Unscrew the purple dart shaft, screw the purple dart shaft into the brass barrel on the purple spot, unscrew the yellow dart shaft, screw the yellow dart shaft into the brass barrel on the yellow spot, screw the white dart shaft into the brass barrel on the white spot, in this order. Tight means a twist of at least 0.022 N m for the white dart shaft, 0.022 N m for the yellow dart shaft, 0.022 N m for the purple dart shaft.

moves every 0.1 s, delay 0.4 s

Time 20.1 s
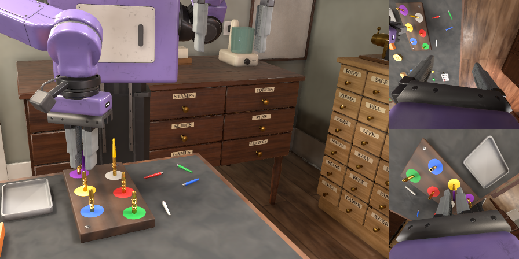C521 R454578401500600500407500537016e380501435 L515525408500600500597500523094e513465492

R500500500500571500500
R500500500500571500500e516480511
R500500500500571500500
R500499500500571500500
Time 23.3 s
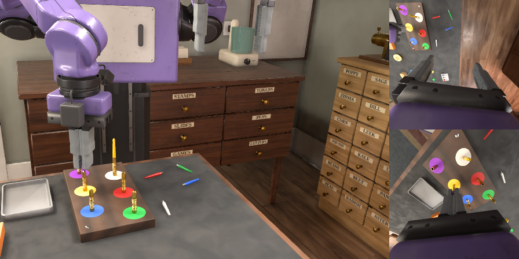C521 R454578400500600499599501514004e396482446 L515525408500600500597500523094e513465492

R500501501500428500500e481523487
R500501501500429500500
R500501501501429500500
R500501501501429500500e487524489
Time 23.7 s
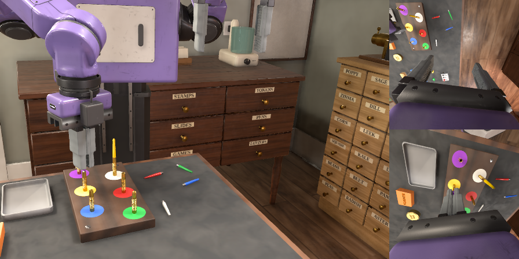C521 R454577400500600500551500586004e389488441 L515525408500600500597500523094e513464492

R500501501501429500500
R500501501500429500500
R500501501500428500500e490522493
R500501501500428500500
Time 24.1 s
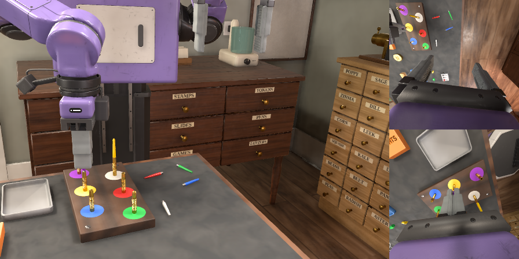C521 R454577400500600500475500597004e384494438 L515525408500600500597500523094e513465492

R500501501501429500500e491524494
R500501501501429500500
R500501501501442500500
R500501501501466500500
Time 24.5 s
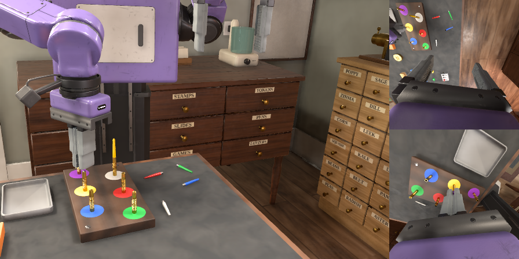C521 R454577400499600499409500541004e380502435 L515525408500600500597500523094e513465492

R500501501500487500500
hold
hold
hold
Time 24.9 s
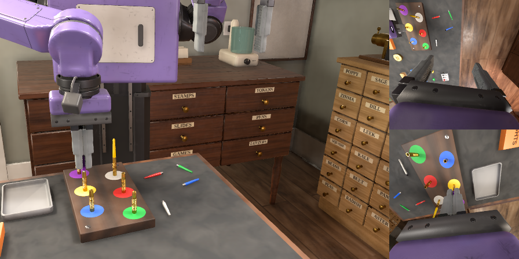C521 R454577400500600500410499457004e378509433 L515525408500600500597500523094e513465492

R500501501501500500512
hold
hold
hold
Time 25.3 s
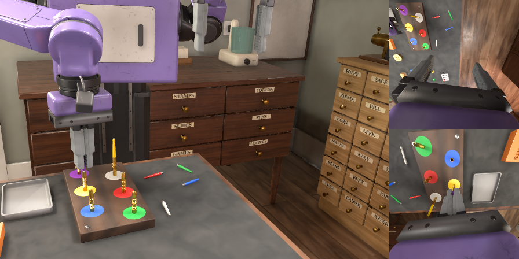C521 R454577400500600499415499447004e377510433 L515525408500600500597500523094e513465492

R500499500500514500500e500499500
R500499500500538500500
R500499500500559500500
R500499500500569500500e506480505
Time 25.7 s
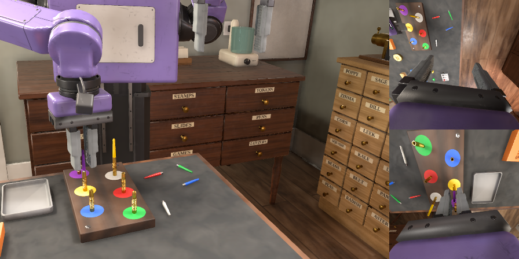C521 R454578401500600500415500447016e377510433 L515525408500600500597500523094e513465492

R500499500500571500500
R500499500500571500500e507481506
R500499500500571500500
R500500500500571500500e510479507
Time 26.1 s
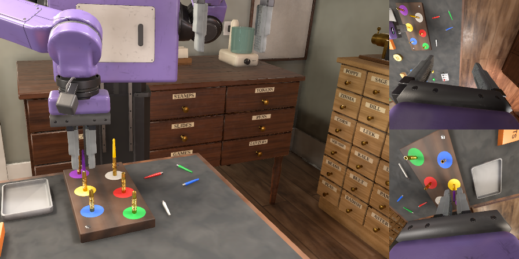C521 R454578401500600500400500493016e379505434 L515525408500600500597500523094e513465492

R500500500500571500500
R500499500500571500500e513479509
R500499500500571500500
R500499500500571500500e515480511
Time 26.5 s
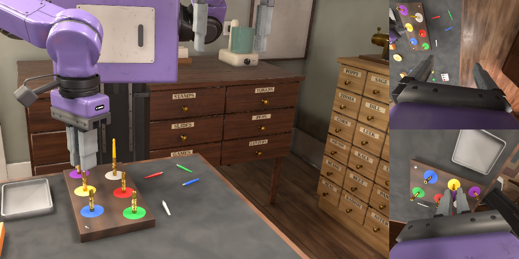C521 R454577400500600500432500574016e382498436 L515525408500600500597500523094e513465492

R500500500500572500500
R500500500500572500500
R500500500500571500500e520482514
R500499500500571500500
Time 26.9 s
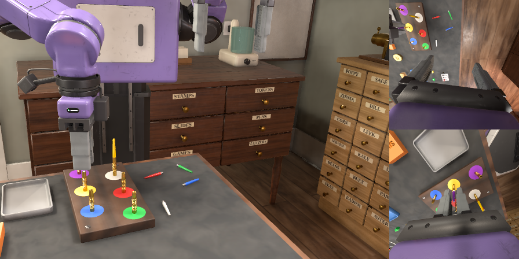C521 R454577400500600500515500599016e387490440 L515525408500600500597500523094e513465492

R500500501501571500500
R500499500500571500500e522486516
R500499500500571500500
R500499500500571500500
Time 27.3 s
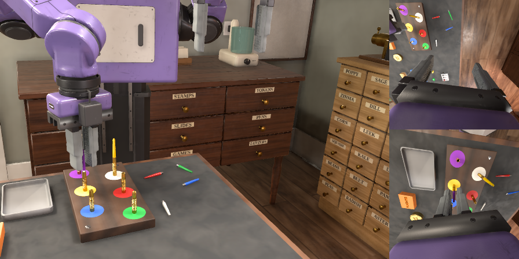C521 R454577400500600500587500549016e394483445 L515525408500600500597500523094e513465492

R499500500500571500500
R500500500500571500500e524493518
R500500500500571500500
R500500500500571500500
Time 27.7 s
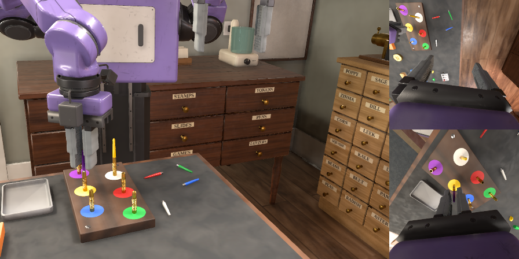C521 R454577401500600500593500463016e403478451 L515525408500600500597500523094e513465492

R500499500499557500484
R500500500499534500500
hold
hold
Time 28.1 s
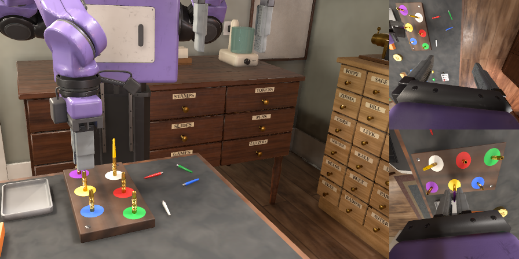C521 R454577401500600500539500408016e410476455 L515525408500600500597500523094e513465492

R500500501500486500500
R500500501500462500500e484501488
R500500501501441500500
R500500501501431500500
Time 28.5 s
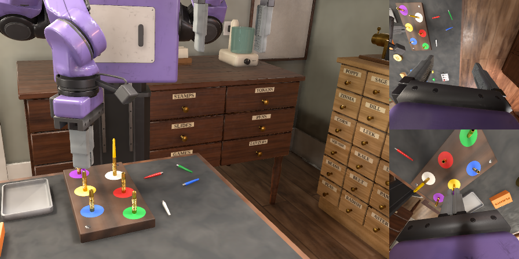C521 R454577400500600500488500401004e416476460 L515525408500600500597500523094e513465492

R500500501501429500500
R500500501501428500500e473508480
R500500501501429500500
R500500501501429500500
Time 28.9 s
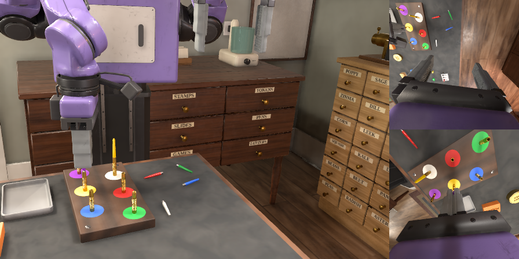C521 R454577400500600499536500407004e410476455 L515525408500600500597500523094e513465492

R500500501501429500500e474514481
R500500501501429500500
R500500501501429500500
R500500501501429500500e477520484
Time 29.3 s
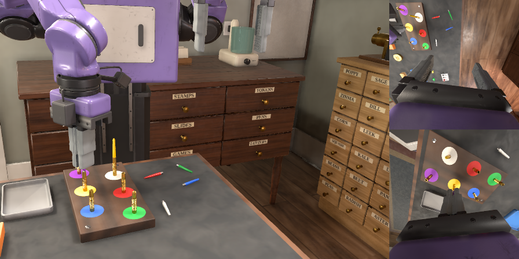C521 R454577400499600500591500460004e403478451 L515525408500600500597500523094e513465492

R500500501500428500500
R500500501501428500500
R500500501501429499500e481522486
R500501501501429500500
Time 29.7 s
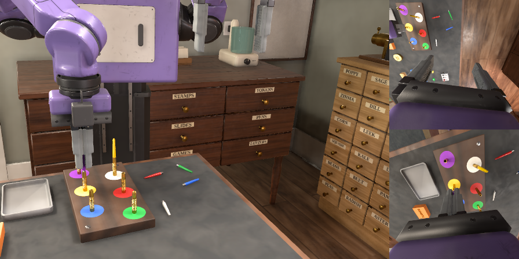C521 R454577400499600500583501556004e392485443 L515525408500600500597500523094e513465492

R500501501500429499500
R500501501500429500500e486523490
R500501501500429500500
R500501501501429500500
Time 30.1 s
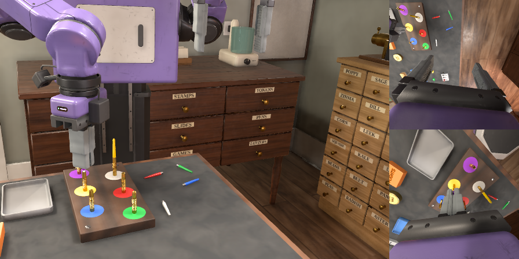C521 R454577400500600500508500600004e385493439 L515525408500600500597500523094e513465492

R500501501501429500500e490523493
R500501501500429500500
R500501501500428500500e492524494
R500501501501428500500
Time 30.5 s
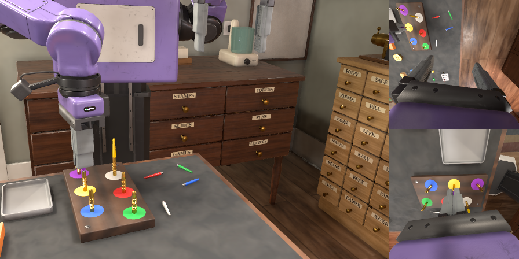C521 R454577400500600500427500569004e381500435 L515525408500600500597500523094e513464492

R500501501501442500500
R500501501501466500500
hold
hold
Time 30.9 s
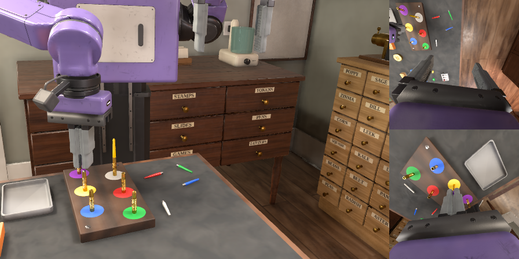C521 R454577400500600499401499486004e378508433 L515525408500600500597500523094e513465492

R500501501500500500500
hold
hold
R500501501500501500512
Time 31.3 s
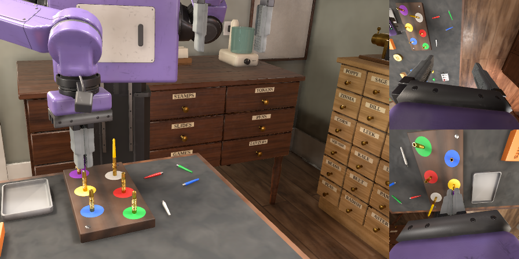C521 R454577400500600500415500447004e377510433 L515525408500600500597500523094e513465492

hold
hold
hold
R500499500500513500500e501499500
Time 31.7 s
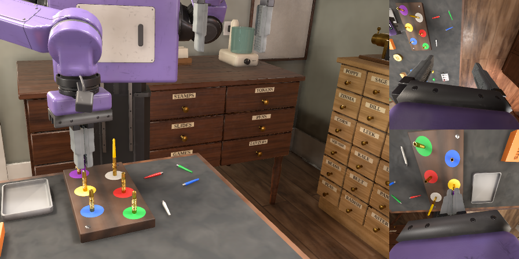C521 R454577400500600500415500447007e377510433 L515525408500600500597500523094e513465492

R500499500500537500500
R500499500500558500500
R500499500500569500500e506479505
R500499500500571500500
